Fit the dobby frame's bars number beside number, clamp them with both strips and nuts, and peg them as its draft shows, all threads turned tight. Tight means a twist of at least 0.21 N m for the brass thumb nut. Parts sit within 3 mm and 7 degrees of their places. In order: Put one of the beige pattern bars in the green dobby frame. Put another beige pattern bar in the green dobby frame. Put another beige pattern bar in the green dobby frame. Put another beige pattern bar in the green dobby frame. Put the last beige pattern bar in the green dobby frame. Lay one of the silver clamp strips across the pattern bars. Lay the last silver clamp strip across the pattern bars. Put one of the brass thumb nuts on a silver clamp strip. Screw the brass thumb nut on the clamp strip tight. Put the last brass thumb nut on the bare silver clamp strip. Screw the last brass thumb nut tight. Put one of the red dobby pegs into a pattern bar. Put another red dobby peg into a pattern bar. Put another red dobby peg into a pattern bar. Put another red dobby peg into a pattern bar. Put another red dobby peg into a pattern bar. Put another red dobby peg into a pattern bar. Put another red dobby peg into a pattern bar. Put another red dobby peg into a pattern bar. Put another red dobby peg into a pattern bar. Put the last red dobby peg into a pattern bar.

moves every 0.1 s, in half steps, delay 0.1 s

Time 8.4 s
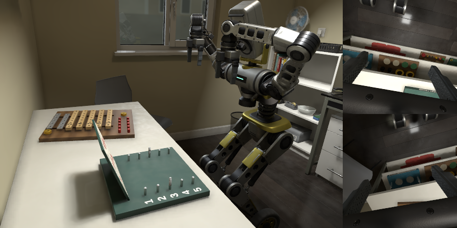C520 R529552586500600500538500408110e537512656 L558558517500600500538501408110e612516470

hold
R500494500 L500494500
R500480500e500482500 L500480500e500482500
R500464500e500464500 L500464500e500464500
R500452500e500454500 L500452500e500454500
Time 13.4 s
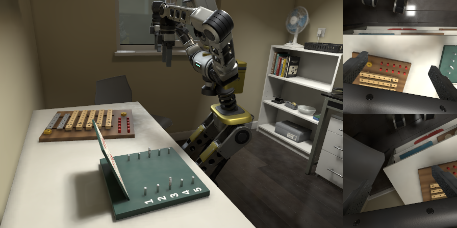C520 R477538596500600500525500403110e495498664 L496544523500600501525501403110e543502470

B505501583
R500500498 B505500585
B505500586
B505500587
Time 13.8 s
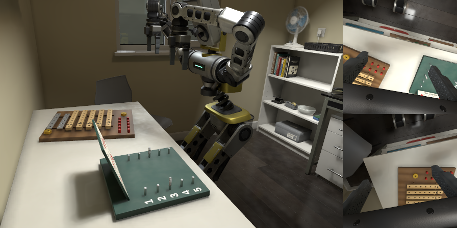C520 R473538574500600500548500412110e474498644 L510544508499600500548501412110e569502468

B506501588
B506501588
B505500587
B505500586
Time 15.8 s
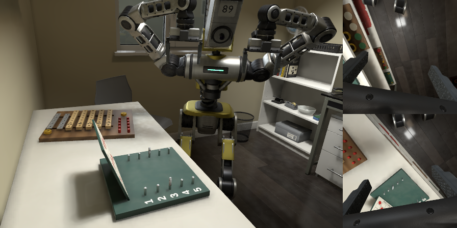C520 R511538497500600500600500493110e452498537 L586544492499600500600501493110e651502519

B501500517
R498500500 L498500498 B501500511
B501500505
hold
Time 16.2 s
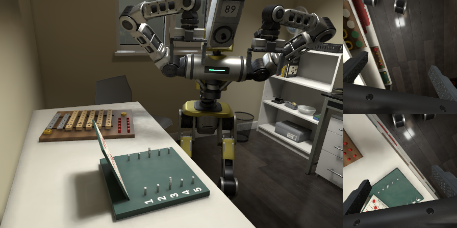C520 R515538495500600500600500497110e454498531 L590544493499600500600501498110e654502524

hold
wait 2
R500500498
R500502492500504500500
R498506483498508502500e500510482
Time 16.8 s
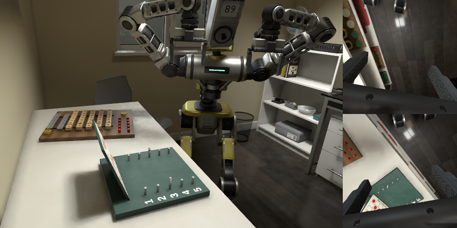C520 R515538495500600500600500497110e454498531 L590544493499600500600501497110e654502524

R498510473498512502500e498520471
R495514464498518502500e498526463
R495518456498524502500e499532457
R493522449496528499500e498540453
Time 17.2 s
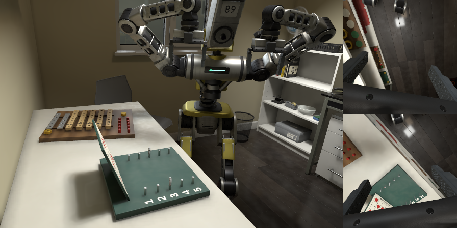C520 R514540490499600499599501488110e454502526 L590544493499600500600501497110e654502524

R490526443496532499500e496548450
R487532438496536499500e497554448
R487538436497540497500e497562448
R483542437497544495500e498568453
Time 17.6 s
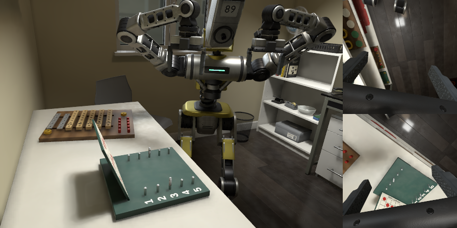C520 R512546476499600496593500462110e453515512 L590544493499600500600501497110e654502524

R479546438499548496500e497570458
R475550444500550498500e497570465
R472554449502548498500e498568471
R471556455502546498500e496566479
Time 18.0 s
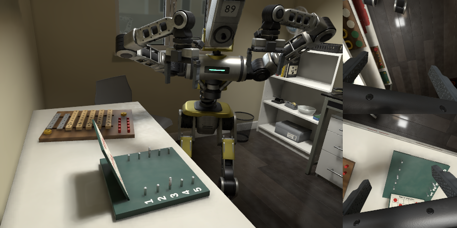C520 R507556463500600496574497432110e453530504 L590544493499600500600501497110e654502524

R472552461502544498500e498562483
R474546470502538500500e499554487
R476540478504532501500e497544493
R481532486502524500500e499538494
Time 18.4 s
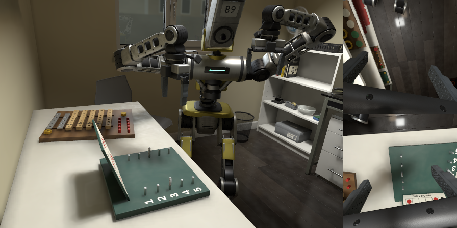C520 R501567456500600499550499413110e452541502 L590544493499600500600501497110e654502524

R488522491502516500500
R493512494500508500500
R498504498
hold
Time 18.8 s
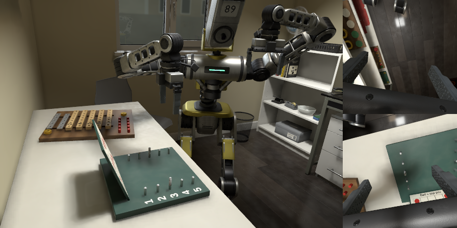C520 R499571454500600500540500408110e452545501 L590544493499600500600501497110e654502524

hold
hold
R489504512500508500460e485494513
R476510526500516500460e470492526
R461516539500526500460e454492543
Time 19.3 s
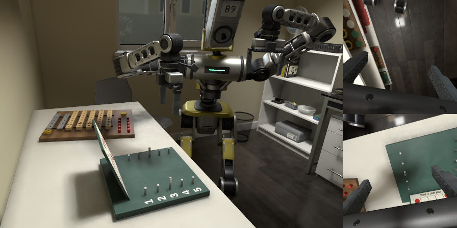C520 R497572456500600500537500407083e449544504 L590544493499600500600501497110e654502524

R453522549502534500461e448500552
R447524554500536500500
R447526556500536500500
R447526556500538500500
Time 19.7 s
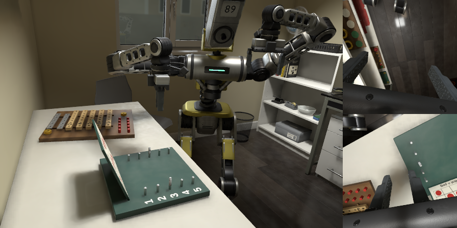C520 R489576464500600500517500401031e440545513 L590544493499600500600501497110e654502524

R447524554502538500500
R447524554502536500500
R447524554500536500500
R447526556500538500500
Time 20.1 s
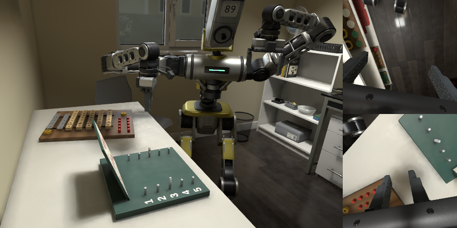C520 R476582478500600500486500401031e429548531 L590544493499600500600501497110e654502524

R447524556500538500500
R447524554502536500500
R447524554502536500500
R447526554500536500500
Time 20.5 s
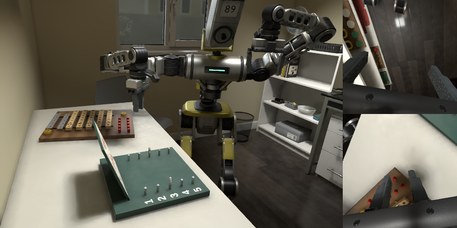C520 R465587489500600500460500408031e424550549 L590544493499600500600501497110e654502524

R447526556500538500500
R445524556500538500500
R445524554500536500500
R447524554500536500500
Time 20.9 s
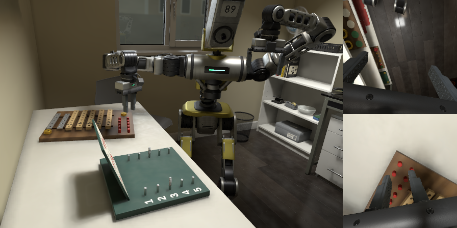C520 R453592501500600500436500423031e424550568 L590544493499600500600501497110e654502524

R447524554502536500500e514500579
R447524556502538500500e517506575
R447524554500538500500e523502574
R447524554500536500500
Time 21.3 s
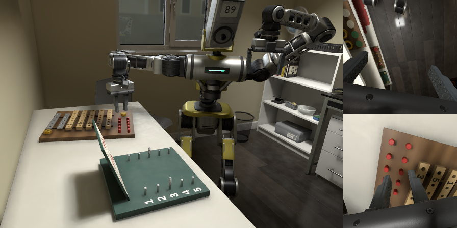C520 R442598513500600500418500443031e428550585 L590544493499600500600501497110e654502524

R447526556500536500500
R447524554500536500500
R450522553500536500500
R458518542500528500500
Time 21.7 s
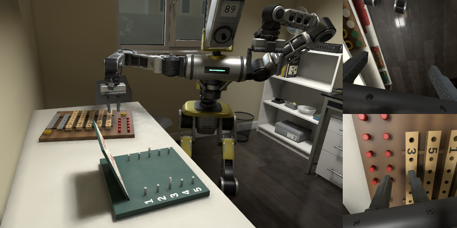C520 R432602523501600500407500464031e432549595 L590544493499600500600501497110e654502524

R471514529500520502500e515502524
R485508513500510502500e508504512
R495502505e502502500
Re500502500
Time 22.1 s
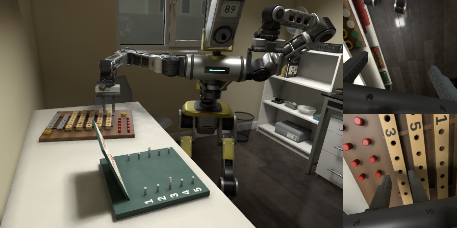C520 R425606530500600499402500480031e436549601 L590544493499600500600501497110e654502524

hold
hold
R500520500
R500540500
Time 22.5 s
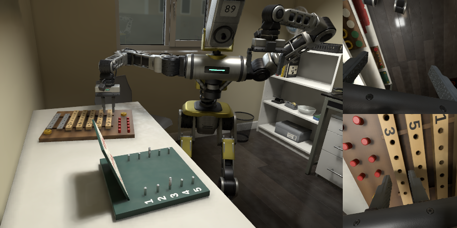C520 R425606530500600499402500479031e436549601 L590544493499600500600501497110e654502524

R500546500
R502538500
R502522500
hold
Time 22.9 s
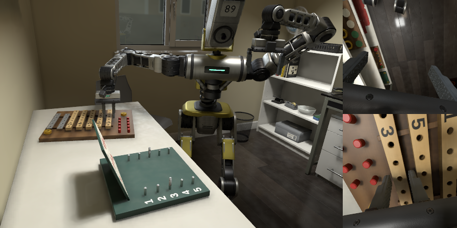C520 R426614530500600500402500479031e435549601 L590544493499600500600501497110e654502524

hold
hold
R498498500502502500469
hold
R500500500500500500500
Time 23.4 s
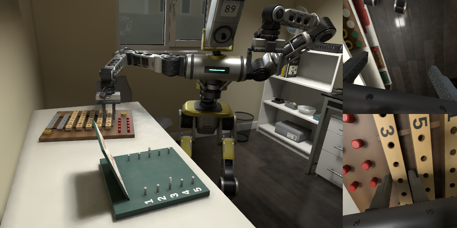C520 R425614530500600500402500480023e435548600 L590544493499600500600501497110e654502524

hold
R500488500
R500466500e503506505
R508446490
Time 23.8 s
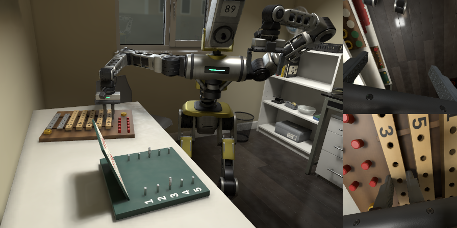C520 R425613530500600500402500480023e436549601 L590544493499600500600501497110e654502524

R521432470500498500500
R535442444500496498500
R547470424500496498500
R554492411500496500500
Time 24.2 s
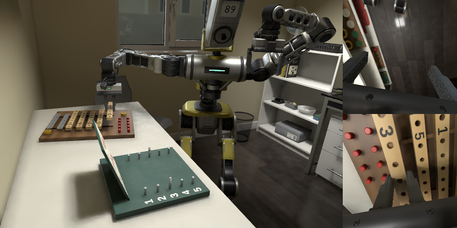C520 R431601521500600500402500478023e430549591 L590544493499600500600501497110e654502524

R559500408500494500500
R558500410500494500500
R556500410500494500500
R556500410
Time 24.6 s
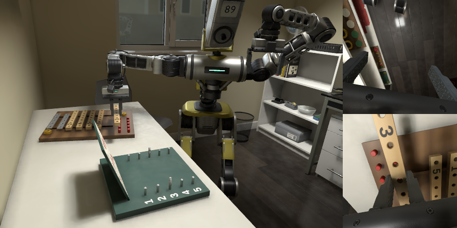C520 R443600502500600501403500474023e424550569 L590544493499600500600500497110e654502524

R559500408498496500500
R559500408498494500500
R556500410498494500500e513504390
R556500410500494500500e521500394
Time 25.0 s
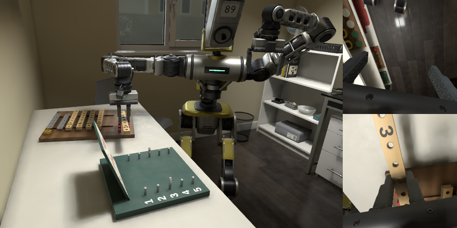C520 R455600483500600501404500471023e425552545 L590544493500600500600500497110e654502524

R556500410498494500500
R556500410498494500500
R558498410
R558500410500496500500
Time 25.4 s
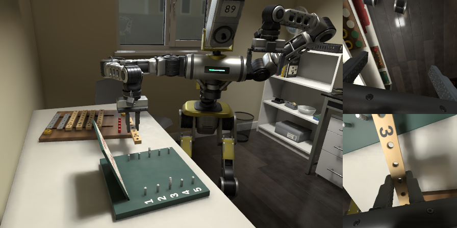C520 R467600464500600501406501467023e433553523 L590544493499600500600501497110e654502524

R558500410500494502500
R556500410498494502500
R556500410498494500500
R556500410498494500500
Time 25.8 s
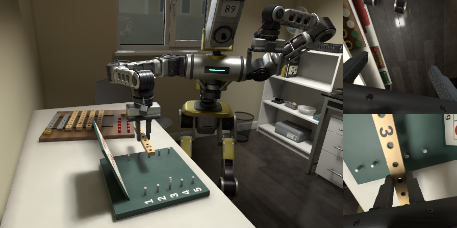C520 R480600445500600501407500463023e447553505 L590544493500600500600500497110e654502524

R556500410498494500500
R548498420
R535498440500496500500
R520500463
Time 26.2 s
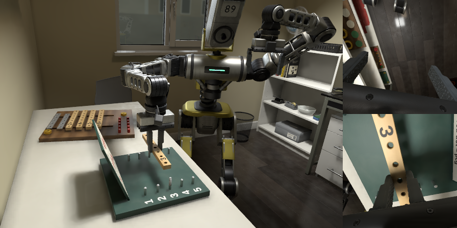C520 R490600429500600501408501461023e462552495 L590544493500600500600500497110e654502524

R508500483
hold
hold
hold
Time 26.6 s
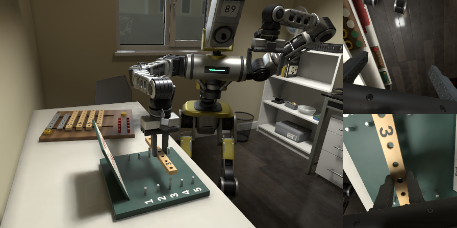C520 R493600424500600501409501459023e469551491 L590544493500600500600500497110e654502524

R500516500
R500534500
R498540502
R498534502498500500500
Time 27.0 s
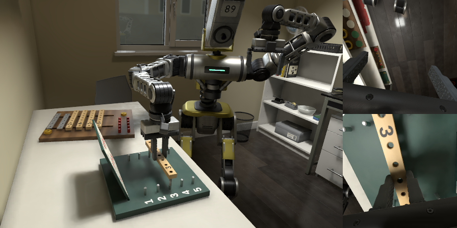C520 R493606424500600501409501459023e468554491 L590544493499600500600501497110e654502524

R500532500
R500536500
R500536500
R500532500
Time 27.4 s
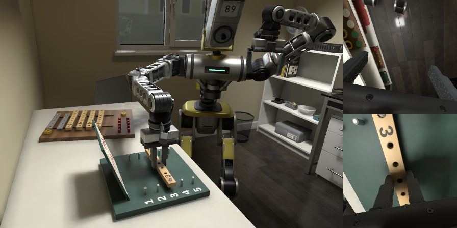C520 R493613424500600500409500459023e468558492 L590544493499600500600501497110e654502524

R500520500
hold
hold
R500502500500500500510
R500502500500500500504
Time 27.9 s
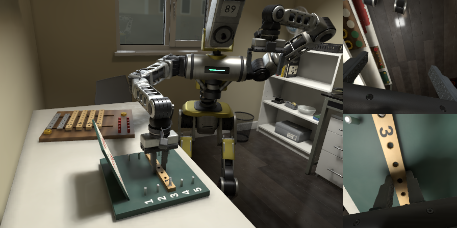C520 R493615424500600500409500459023e468559492 L590544493499600500600501497110e654502524

hold
hold
R500486500
R500462500
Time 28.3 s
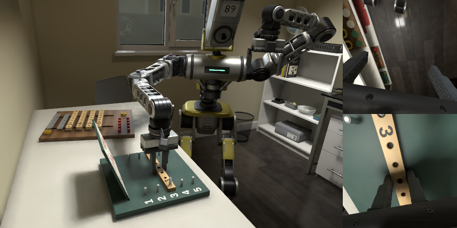C520 R493616424500600500409500459027e468559492 L590544493499600500600501497110e654502524

R492438510
R478422528500502500500
R460428551500504500500
R448450573500504500500
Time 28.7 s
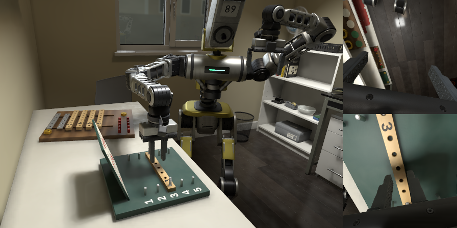C520 R491604427500600500408500460027e464554494 L590544493499600500600501497110e654502524

R437468585502504500500e408486566
R434474590502506500500
R434476590502506500500
R434478590502506500500
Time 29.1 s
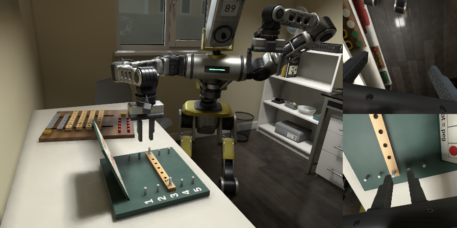C520 R478595443500600499407500463027e445550507 L590544493499600500600501497110e654501524

R434480590
R434484590500504498500
R431492592500506498500
R431498592502506500500
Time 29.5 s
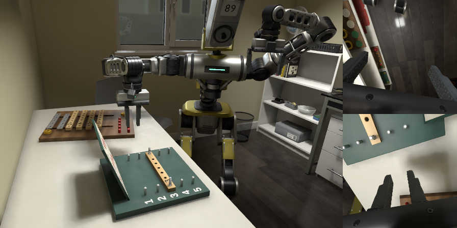C520 R464591462500600499406500466027e432550526 L590544493499600500600501497110e654501524

R433502592502506500500
R434506590502506500500
R432512590502506500500
R434518590502506500500e493504609
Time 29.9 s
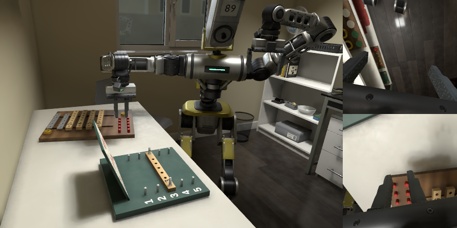C520 R448592484500600500404500471027e424550554 L590544493499600500600501497110e654501524

R434522588e499504608
R434524588500504500500e508502606
R434526588500506500500e517500602
R436530587500506500500e523500595
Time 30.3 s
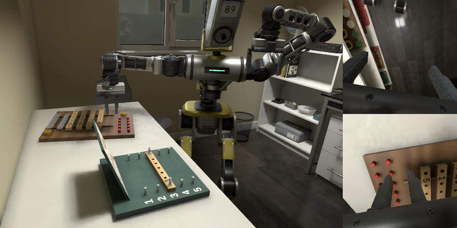C520 R434596503500600499403500475027e425550577 L590544493499600500600501497110e654502524

R436534587502506500500e528498588
R434532586e531498582
R443528576500504500500e529500564
R457522558500504500500
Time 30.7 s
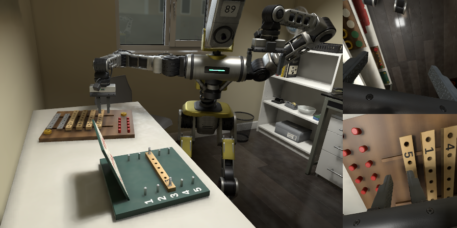C520 R420603521500600500402500478027e432550594 L590544493499600500600501497110e654502524

R474514537
R488506516
hold
hold
